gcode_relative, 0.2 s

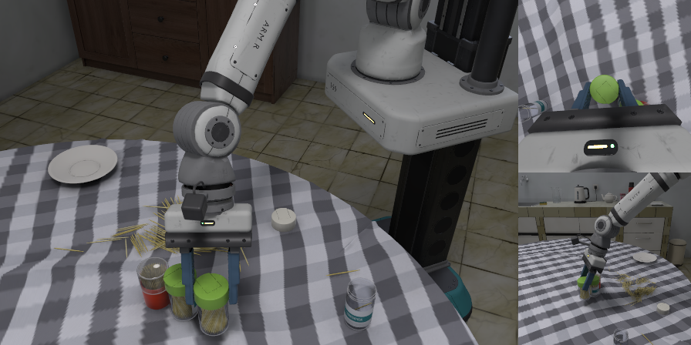R 618 444 876, 15 40 -91, 93 -37 -1, 47. Camera 728 905 1414, -30 -76 -58, -93 37 0

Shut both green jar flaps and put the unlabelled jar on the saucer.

G91 G1 X0.0 Y0.0 Z9.0 A0.0 B0.0 C0.0 S41.0
